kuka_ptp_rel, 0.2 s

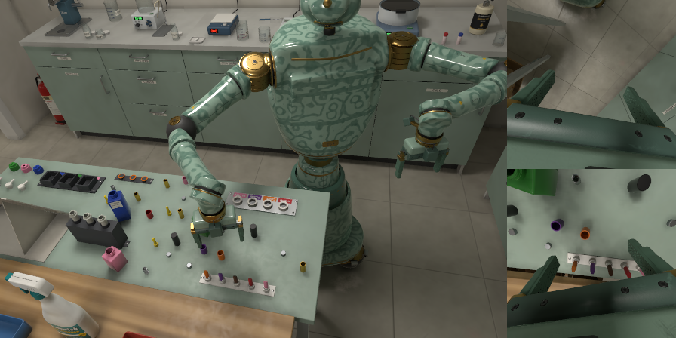R joints 72 59 -62 83 115 -116 59, 512 -423 106, -1 -1 -100, 0 100 -1, 110. L joints 94 50 -89 123 122 -109 107, 399 198 143, 0 0 -100, 0 100 0, 110. Torso joints 338. Base. Camera 1125 -323 952, -72 2 -69, 12 99 -9

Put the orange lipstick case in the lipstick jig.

R: PTP_REL {A1 0.85, A2 0.59, A3 -0.32, A4 0.87, A5 0.58, A6 -0.21, A7 0.54}
L: PTP_REL {A1 1.71, A2 0.31, A3 -0.99, A4 0.77, A5 0.31, A6 0.63, A7 0.17}
SET_torso({t1 -9.5})
